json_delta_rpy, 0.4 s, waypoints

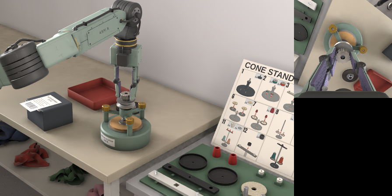R 528 -318 964, 0 0 -100, -50 87 0, 34. Base. Camera -433 -1293 1571, 67 62 -42, 69 -73 2

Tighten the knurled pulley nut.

{"arm": {"position": {"x": 0.0, "y": 0.0, "z": 2.0}, "rotation": {"roll": 0.0, "pitch": 0.0, "yaw": 8.5}, "grip": 0.38}, "base": {"forward": -0.1, "left": 0.0, "turn_left": 0.0}}
